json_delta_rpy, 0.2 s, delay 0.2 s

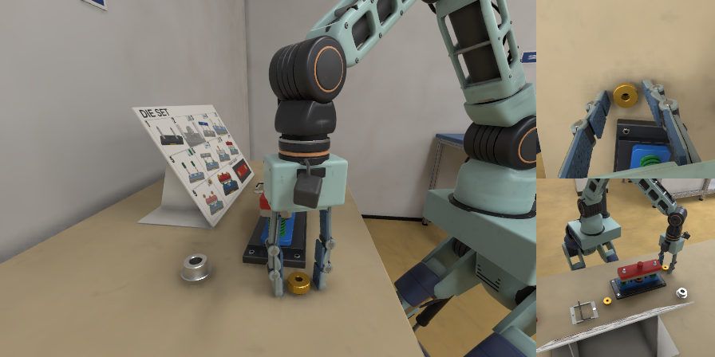R 500 173 23, 1 1 -100, 99 11 1, 52. Base. Camera 565 467 272, -7 -95 -30, -100 7 -1

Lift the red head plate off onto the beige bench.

{"arm": {"position": {"x": 0.0, "y": 0.0, "z": 14.6}}}
